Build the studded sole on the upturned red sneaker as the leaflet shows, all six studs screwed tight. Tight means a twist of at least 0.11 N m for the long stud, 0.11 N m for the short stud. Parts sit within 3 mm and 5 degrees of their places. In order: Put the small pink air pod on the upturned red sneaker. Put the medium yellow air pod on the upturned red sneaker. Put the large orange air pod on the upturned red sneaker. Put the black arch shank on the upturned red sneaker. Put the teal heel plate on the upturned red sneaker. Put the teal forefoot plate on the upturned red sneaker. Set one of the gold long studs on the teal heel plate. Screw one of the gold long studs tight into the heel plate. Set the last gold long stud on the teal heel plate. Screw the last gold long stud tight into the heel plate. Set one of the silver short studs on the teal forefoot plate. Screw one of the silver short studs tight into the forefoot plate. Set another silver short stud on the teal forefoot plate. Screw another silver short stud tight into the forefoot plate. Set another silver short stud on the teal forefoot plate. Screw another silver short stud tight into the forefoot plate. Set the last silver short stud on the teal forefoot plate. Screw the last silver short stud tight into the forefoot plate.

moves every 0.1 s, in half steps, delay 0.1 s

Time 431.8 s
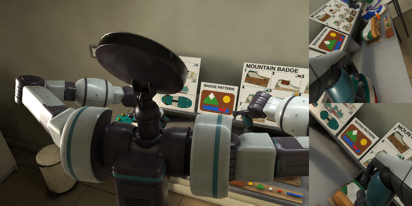C534 R584732523500600500508500600009t524538633i526579635m508555593e652663405 L478752570500599516400502491012t524465633i526419635m509446589e353657527

Lm500500502
hold
L500498500
L502488499
L502478499498498501500
L500476500489498501500
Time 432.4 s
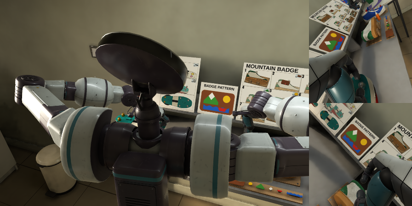C534 R584732523500600500508500600009t524538633i526579635m508555593e652663405 L478750570500599515400502491012t524465633i526419635m509446592e353656527

L500482500480500502500
L501496502479500500500
L502508504482500501500
hold
L500502500
